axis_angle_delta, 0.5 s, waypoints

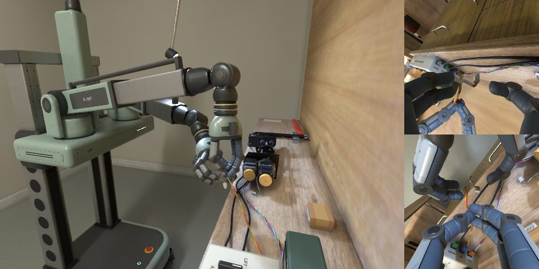R 704 -316 971, 6 -12 -99, 75 65 -3, 0, tips 0 -3 145, 12 4 145, -12 5 147. L 688 -290 925, 52 -65 -55, 60 74 -30, 46, tips 0 32 129, 12 -31 131, -12 -31 131. Camera 813 -854 1224, -30 92 -27, 95 31 0

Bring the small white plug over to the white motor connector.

right thumb: 0.0 2.3 -1.4; index: 0.0 -1.4 -0.7; middle: 0.0 -1.9 -1.0
left position: 1.0 -0.8 -0.8; rotation: -0.80 0.36 -0.49 0.1; gripper: 3.9; thumb: 0.0 -0.3 0.0; index: 0.0 0.5 0.0; middle: 0.0 0.5 0.0
